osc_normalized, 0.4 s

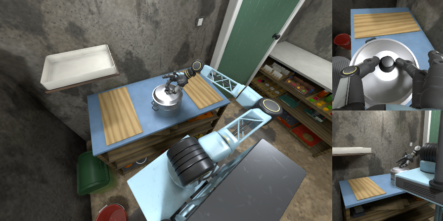R 582 -310 222, 41 62 -67, 86 -50 6, 42, tips 0 -34 175, 30 110 168, 0 32 178, -30 111 168. Camera -1 157 926, 48 -37 -80, -61 -79 0

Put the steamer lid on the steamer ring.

[-0.031, -0.066, 0.173, -0.011, 0.008, 0.000, 0.16, 0.000, -0.077, 0.000, 0.000, 0.065, -0.043, 0.000, 0.079, 0.000, 0.000, 0.065, -0.043]
